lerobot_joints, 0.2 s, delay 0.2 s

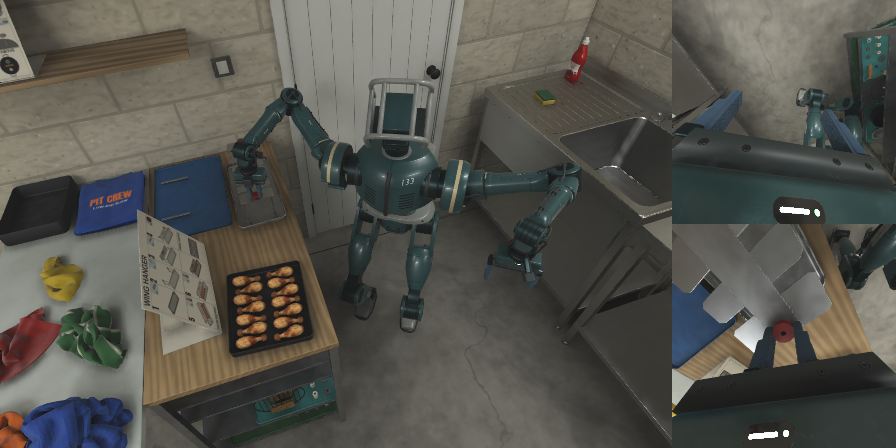R joints 53 137 -55 123 -64 82 159, 176 -511 981, 0 -1 -100, -23 97 0, 26. L joints -1 111 16 110 115 -95 24, 352 410 1026, 0 0 -100, 0 -100 0, 110. Torso joints 307. Base. Camera 1111 195 1998, -63 -26 -73, -32 95 -6
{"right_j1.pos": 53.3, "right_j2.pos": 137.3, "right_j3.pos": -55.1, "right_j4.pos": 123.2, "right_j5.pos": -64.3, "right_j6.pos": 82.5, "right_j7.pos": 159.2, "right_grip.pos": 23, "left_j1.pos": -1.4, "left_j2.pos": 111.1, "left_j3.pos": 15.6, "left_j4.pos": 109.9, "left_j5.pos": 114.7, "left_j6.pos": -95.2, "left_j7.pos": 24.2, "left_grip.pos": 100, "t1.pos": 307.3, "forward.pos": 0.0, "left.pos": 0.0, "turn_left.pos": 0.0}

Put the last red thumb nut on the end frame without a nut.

{"right_j1.pos": 60.5, "right_j2.pos": 134.3, "right_j3.pos": -56.3, "right_j4.pos": 123.6, "right_j5.pos": -67.7, "right_j6.pos": 88.1, "right_j7.pos": 116.3, "right_grip.pos": 33, "left_j1.pos": -1.4, "left_j2.pos": 111.2, "left_j3.pos": 15.7, "left_j4.pos": 109.8, "left_j5.pos": 114.8, "left_j6.pos": -95.4, "left_j7.pos": 24.2, "left_grip.pos": 100, "t1.pos": 306.4, "forward.pos": -0.1, "left.pos": -0.2, "turn_left.pos": 0.0}
